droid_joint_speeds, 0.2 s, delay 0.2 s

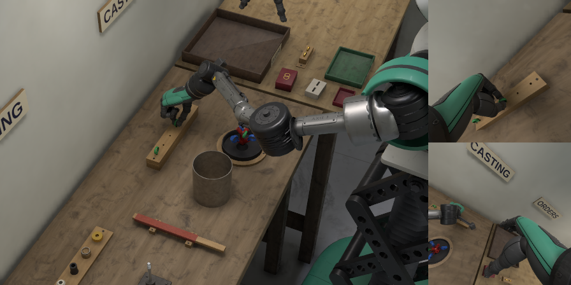R joints 94 35 -75 109 -119 93 -111, 494 -54 1167, 0 0 -100, 100 0 0, 96, tips 15 -12 123, 21 106 124, 4 106 125, -13 107 122, -28 104 102. L joints 65 19 -79 58 30 -62 57, 643 141 856, -3 16 -99, -99 -13 1, 0, tips 15 -38 124, 17 -52 125, 6 -44 74, -10 -40 66, -22 -39 59. Torso joints 336. Camera -174 1348 2227, 35 -61 -71, -86 -51 2

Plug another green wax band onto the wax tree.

[0.00, 0.00, 0.00, 0.00, 0.00, 0.00, 0.00, 0.00, 0.000, 0.000, 0.000, 0.000, 0.000, 0.000, 0.000, 0.000, 0.000, 0.000, 0.000, 0.000, 0.000, 0.000, 0.000, 0.18, 0.19, -0.23, 0.55, 0.01, -0.34, 0.15, 1.00, 0.002, -0.023, -0.011, 0.003, 0.035, -0.011, 0.000, 0.000, -0.013, 0.000, 0.000, -0.007, -0.001, 0.001, -0.008, -0.003]
